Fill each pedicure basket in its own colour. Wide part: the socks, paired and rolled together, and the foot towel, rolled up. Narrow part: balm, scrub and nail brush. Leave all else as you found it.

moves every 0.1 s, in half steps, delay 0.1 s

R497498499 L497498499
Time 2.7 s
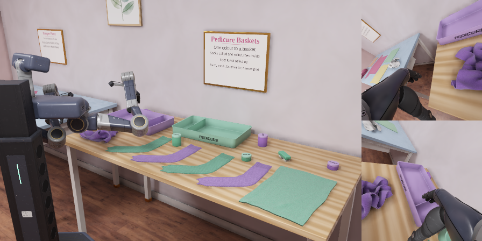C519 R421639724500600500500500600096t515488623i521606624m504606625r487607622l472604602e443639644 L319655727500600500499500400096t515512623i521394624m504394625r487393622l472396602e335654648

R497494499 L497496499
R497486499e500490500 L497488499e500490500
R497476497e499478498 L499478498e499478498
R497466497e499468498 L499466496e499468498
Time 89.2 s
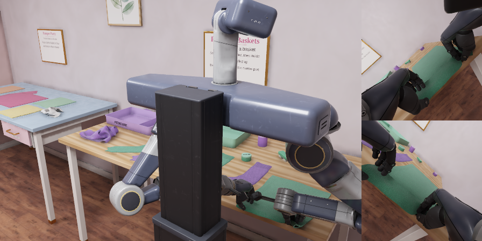C519 R592682502513597521547476585000t514540624i520553626m504556625r487549622l473550609e628628413 L559679524525594524429535439028t515475624i521431626m504431625r487431622l471430610e455634467

L488500487513498489500r500499500e517450427
L489506485510498491500l500499500e501466462
L489504485510500491500e473488513
L489500491512500490500e455502544
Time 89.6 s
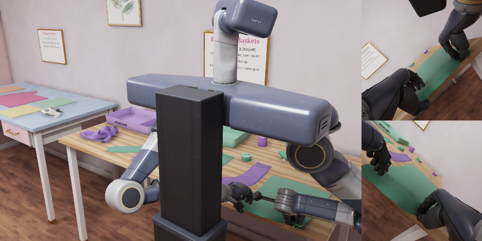C519 R593682502513597521547476585000t514540624i520553626m504556625r487549622l473550609e628628413 L557679521531589532432545442032t515477624i521429626m504430625r487429622l473427609e456625455

L489498493513498488500e456506554
L494504495511498488500e469514554
L502512499509500489500
L509522508
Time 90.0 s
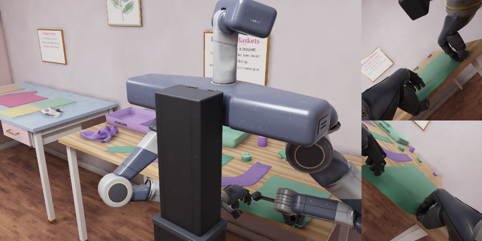C519 R592682502513597521547476585000t514540624i520553626m504556625r487549622l473550609e628628413 L555680520538584540436555446032t515477624i521429626m504430625r487429622l472427609e447626466

L511526513
L510522512500498500500
L507516508
L504510505
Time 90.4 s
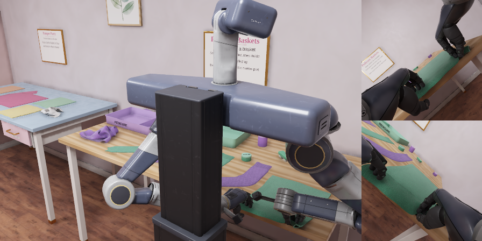C519 R592682502513597521547476585000t514540624i520553626m504556625r487549622l473550609e628628413 L558684522539582541438557446032t515477624i521429626m504430625r487429622l472427609e448631472

hold
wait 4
L500502500
hold
hold
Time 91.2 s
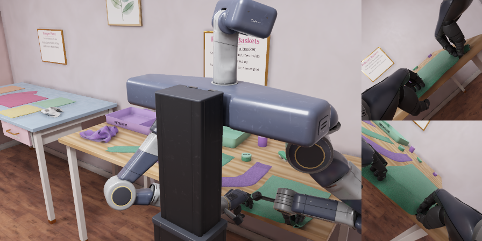C519 R592682502513597521547476585000t514540624i520553626m504556625r487549622l473550609e628628413 L558685523539582541438557446032t515477624i521429626m504430625r487429622l472427609e449632472

L499494498t500499500i501503499m500501500r500502500l500502500
L499492498503502501500t500496500i500506499m500504500r500505500l500505500e501494489
L499494498i500505500r500505500l500505500e501496491
L499498498500500500500t500496500m500504500r500505500l500505500
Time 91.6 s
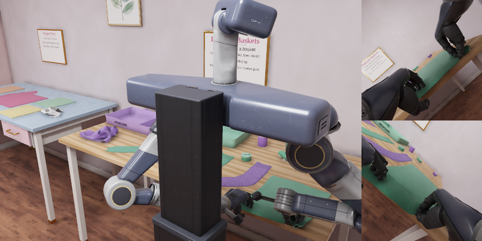C519 R592682502513597521547476585000t514540624i520553626m504556625r487549622l473550609e628628413 L558685523539582542437557447029t515476624i521432625m504431625r487431622l472429609e449632471

Lt500496500i500503500m500504500r500505500l500505500
Li500505500m500504500r500505500l500505500
Lt500496500i500505500m500504500r500505500l500505500
Lt500496500i500505500m500505500r500505500l500505500
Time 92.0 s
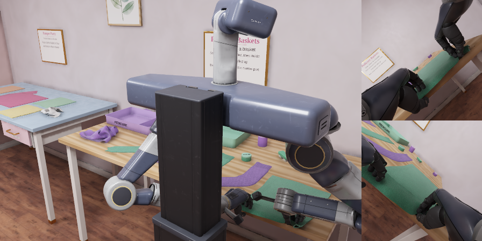C519 R592682502513597521547476585000t514540624i520553626m504556625r487549622l473550609e628628413 L558684522539582542437557447020t515471624i521436625m504436625r487437622l472436609e449632471

Li500505500m500505500r500505500l500505500
Lt500496500i500506500m500505500r500505500l500505500
Lt500496500i500506500m500505500r500506500l500505500
Lt500496500i500506500m500505500r500506500l501505500
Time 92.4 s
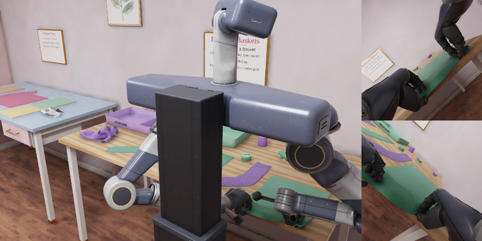C519 R592682502513597521547476585000t514540624i520553626m504556625r487549622l473550609e628628413 L558684522539582542437557447011t515467624i521442626m504441625r487443622l472442609e449632471

Lt500496500i500507499m500505500r500506500l501505500
Lt500496500i500507499m500506500r500506500l500505500
Lt500496500i500507498m500506499l500505500
Lt499496500m500506500
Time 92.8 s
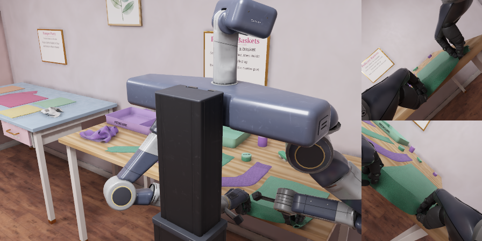C519 R592682502513597521547476585000t514540624i520553626m504556625r487549622l473550609e628628413 L558684522539582542437557447000t516462624i521449626m504446626r487450622l472448609e449632471

Lt500495500m500505500
Lt500494500
Lt500493499
Lt500492499
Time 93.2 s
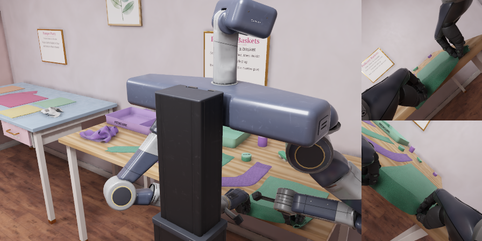C519 R592682502513597521547476585000t514540624i520553626m504556625r487549622l473550609e628628413 L558684522539582542437557447000t515460625i522450625m504452626r487453622l472451609e449632471

Lt501491497m500503498
Lt502484493i499508497m501505497
Lt503476489i498513495m501507496
Lt503476489i498514494m501507496
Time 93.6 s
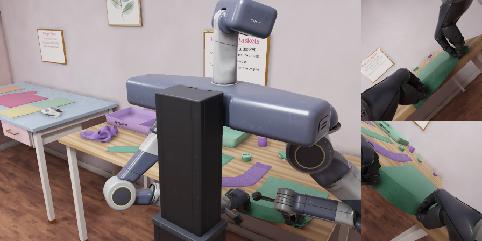C519 R592682502513597521547476585000t514540624i520553626m504556625r487549622l473550609e628628413 L558684522539582542437557447000t515458625i522449626m504452626r487453622l472451609e449632471

hold
hold
Li496512495
hold
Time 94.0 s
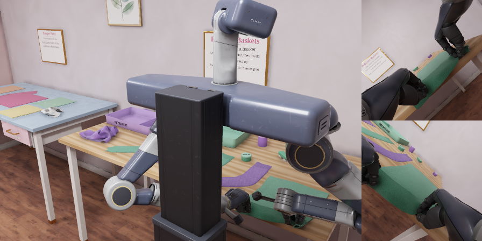C519 R592682502513597521547476585000t514540624i520553626m504556625r487549622l473550609e628628413 L558684522539582542437557447000t515455624i525451625m504453625r487453622l472451609e449632471

hold
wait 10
L497496499t503482492i495510496m500506497l500499500
L497490497t501496497i497500499m500494500r499491501l497490503
L497488497t501522502i499482502m499474502r498472502l496475503
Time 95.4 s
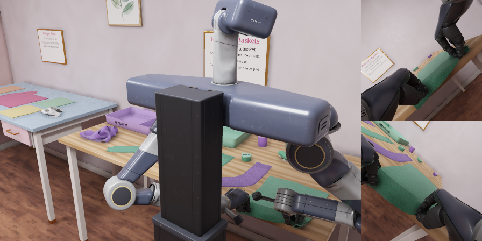C519 R592682502513597521547476585000t514540624i520553626m504556625r487549622l473550609e628628413 L558684522539582542437557447000t514454623i523451625m504453625r487453622l472451609e449631471

L495490497t502538502i501467501m500464501r499464500l500465500
L495490497t502534501m500472500r500474499
L497490497t500523499i499482498m501486498r502489498l503484497
L497494497i499491498m501493499r502493499l502493498
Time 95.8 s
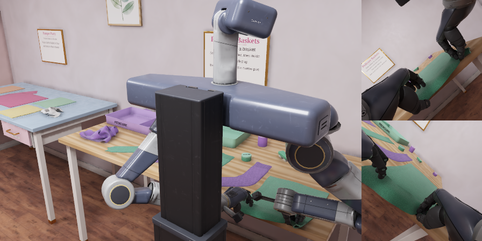C519 R592682502513597521547476585000t514540624i520553625m504556625r487549622l473550609e628628413 L557682522539582542437557447047t515484626i522423627m503421627r486420623l471418611e448630470

L497498499i499495499
hold
hold
hold
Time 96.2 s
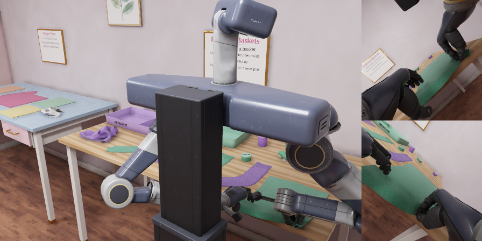C519 R592682502513597521547476585000t514540624i520553625m504556625r487549622l473550609e628628413 L557681521539582542437557447064t515493624i521414626m504414626r488413622l473412609e448629469

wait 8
L503508503
L508516504497500499500
L510518505
L510518505
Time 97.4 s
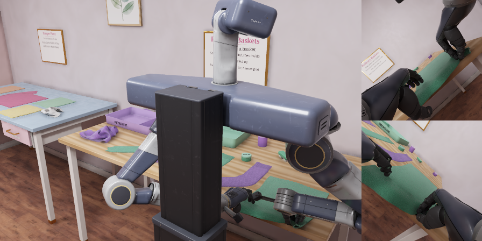C519 R592682502513597521547476585000t514540624i520552625m504556625r487549622l473550609e628628413 L558683522539582541438557446064t515493624i521414626m504414626r488413622l473412609e449631470

L511514509
L512508513
L512504517
L511502515
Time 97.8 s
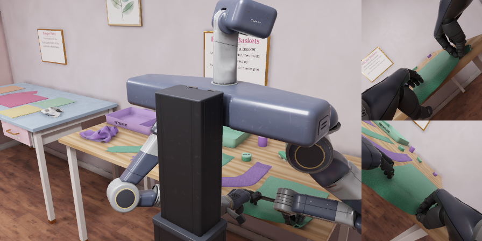C519 R592682502513597521547476585000t514540624i520552625m504556625r487549622l473550609e628628413 L561686524539582541438557446064t515493624i521414626m504414626r488413622l473412609e452634471

L507500510
L501500504
hold
hold
L500502500t500493501i500504500m500505500r500504500l500506500
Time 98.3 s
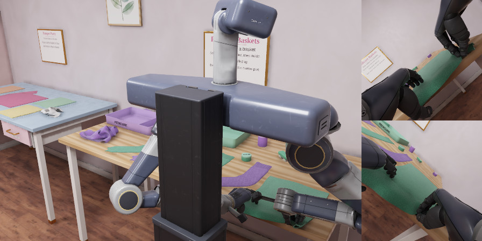C519 R592682502513597521547476585000t514539624i520552625m504556625r487549622l473550609e628628413 L562686526539582541438557446064t515493624i521414626m504414626r488413622l473412609e454635471

L501502502503498501500
L499494503t500494500i500504500m500505500r500505500e506498487
L499486503t500497500i500505500m500506500r500505500l500505500
L497482499t500497500m500506500r500505500l500505500
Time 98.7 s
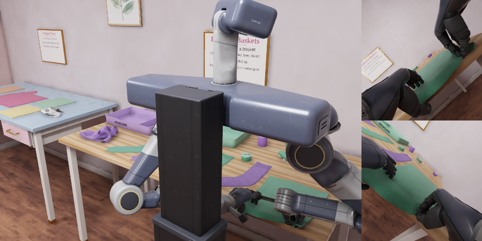C519 R592682502513597521547476585000t514539624i520552625m504556625r487549622l473550609e628628413 L562686527538582542438557446053t515486625i521418626m504419626r488418622l473418609e454635470

L494480495t500497500i500505500m500506500r500505500l500505500
L492480494t500496500i500505500m500506500r500505500l500505500
L494484494t500496500i500506500m500506500r500505500l500505500
L494492494t500496500i500506500m500506500r500506500l500505500
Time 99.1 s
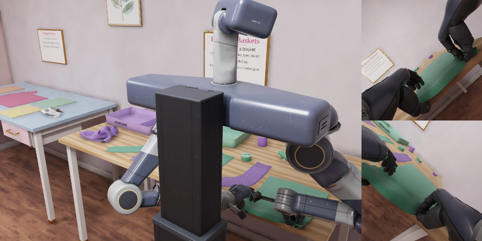C519 R592682502513597521547476585000t514539624i520552625m504556625r487549622l473550609e628628413 L561681526539582542438557446042t515483625i521424626m504427626r488424622l473424609e453633468

L494496495t500495500i500506500m500506500r500506500l500505500
L495500497t500495500i500506500m500506500r500506500l500505500
L495502497t500495500i500506500m500506500r500506500l500505500
L494504495t500494500i500506500m500506500r500506500l500505500
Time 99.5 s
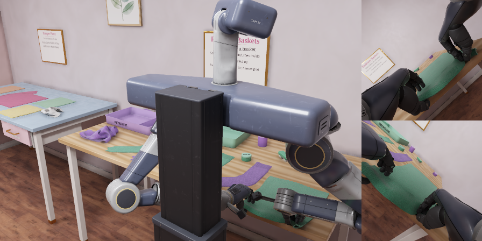C519 R592682502513597521547476585000t514539624i520552625m504556625r487549622l473550609e628628413 L560681525539582542438557446030t515478625i521432626m504434626r488431622l472431609e452632468

L494504495t500494500i500506500m500506500r500506500l500505500
L495504497t500494500i500506500m500506500r500506500l500505500
L495504497t500494500i500506500m500506500r500506500l500505500
L494504495t500494499i500506499m500506499r500506500l500505500
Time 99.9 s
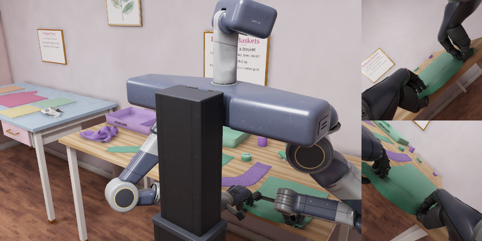C519 R592682502513597521547476585000t514539624i520552625m504556625r487549622l473550609e628628413 L560682524539582542438557446016t515471625i521439626m504442626r488438622l472437609e451632469

L494504495t500494499i500507499m500506499r500506500l500505500
L494504495t500494500i500506500m500506500r500506500l500505500
L494504495m500506500r500506499l500505500
L494504495t500494500i500506500m500507499r500506499l500505500
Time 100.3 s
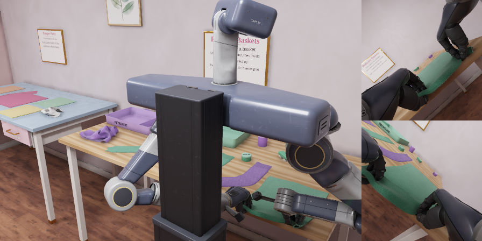C519 R592682502513597521547476585000t514539624i520552625m504556625r487549622l473550609e628628413 L559683523539582542438557446007t515467625i521444626m504446627r488446622l472443609e450632470

L495504497t500497499i500508498m500507498r500506500l500505500
Lt500494498m500504498l501506500
L497502499t500484496i499509497m501506497r500503500
L497502499t501474492i498511496m501508496
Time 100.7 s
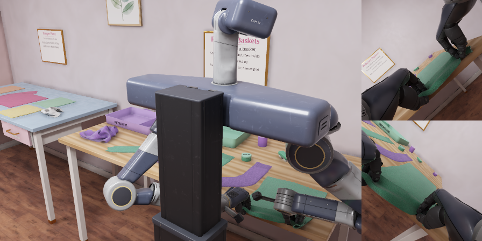C519 R592682502513597521547476585000t514539624i520552625m504556625r487549622l473550609e628628413 L558683523539582542438557447006t516469626i522447626m504449627r488452622l472449609e449631470

Lt502469489i498515494m501509496l500501500
Lm500509495
R500502500
Lm501510495
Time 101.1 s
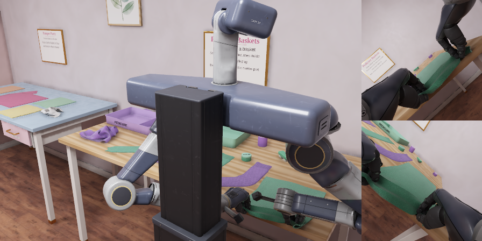C519 R592682502513597521547476585000t514540624i520552625m504556625r487549622l473550609e628628414 L558683523539582542438557447002t516464625i521446627m503449627r488452622l472451609e449631470

hold
hold
Lt501473489
hold
R500500500 L501500502498500501500
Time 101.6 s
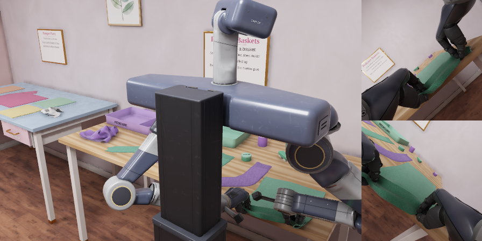C519 R592682502513597521547476585000t514539624i520552625m504556625r487549622l473550609e628628413 L558683523539582542438557446001t517464625i521446627m505449627r488453622l472451609e449631470

R500496500499500503500 L501498504495500504500
R503492501497500503500 L502494506494502506500
R503488503495500504500 L504488507490502509500
R503484503493500504500 L505484509488502510500e559476414
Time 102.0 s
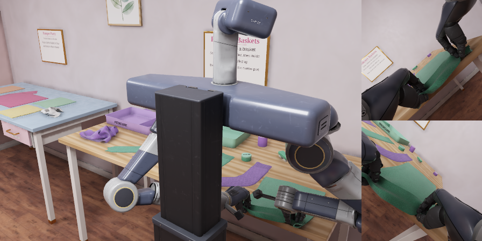C519 R593681503511598519548478585000t514540624i520552625m504556625r487549622l473550609e629627413 L558682523536585539435553445001t517464625i521447626m505449627r488453622l472451609e451630466

R503484503495500504500 L506480513490500507500e549484442
R503486503495500504500 L506482511494500506500e517504493
R501486504495500504500 L505486509492502509500e487524538
R500486506495500504500 L502486508488502510500e475538567
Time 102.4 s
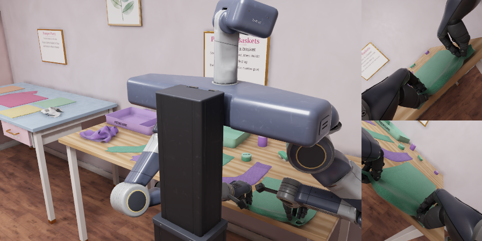C519 R594678503508599515548483586000t514540624i520552625m504556625r487549622l473550609e630627414 L559679525531590532432544441001t517464625i521447626m505449626r488453622l472451609e459628455

R502486506495500504500 L505482509487502511500
R504486505494500506500 L507482510487502512500
R506486506494500506500 L509482510485502513500
R506488506493500504500 L509486510485502513500
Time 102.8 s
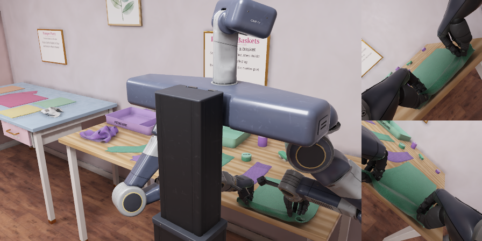C519 R594675504504599510549489587000t514540624i520552625m504556625r487549622l473550609e630626415 L561676527523595523428533439001t517464625i521447626m505450626r488453622l472451609e456636469

R506490506493500504500 L510488512485500513500
R505492509494500506500 L511490513485500513500
R505494509492500507500 L511492513485500513500
R507492508492500507500 L509492514485500511500
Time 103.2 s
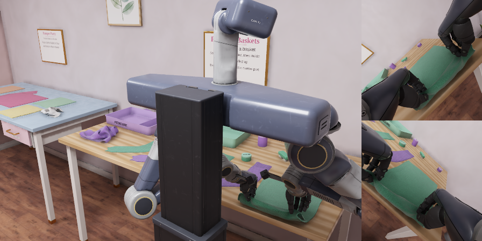C519 R596673506500600505549496587000t514540624i520552625m504555625r487549622l473550609e631626417 L563673529514598512425518436001t517464625i521447626m505450626r488453622l472451609e463644478

R507492508494500506500 L509490514485500511500
R504492507493500504500 L511490513485500513500
R504492507493500504500 L511492513485500513500
R505492509495500506500 L508492512485500511500
